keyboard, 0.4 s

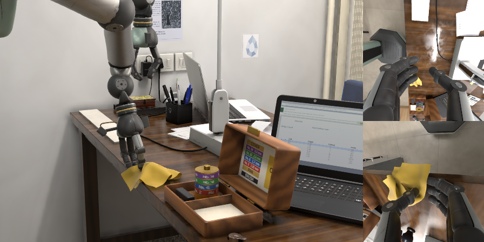R -125 506 1515, 22 94 -27, -37 34 87, 17, tips 0 -18 145, 23 14 146, 0 17 147, -23 17 146. L -119 274 1709, 0 100 0, 92 0 38, 22, tips 0 21 145, 23 -19 147, 0 -19 146, -23 -19 146. Base. Camera 529, 0 24 97, 100 0 0

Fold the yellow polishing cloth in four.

R> a2 r10 w3 q1 z3 index 0 2 1 middle 0 1 0 L> x1
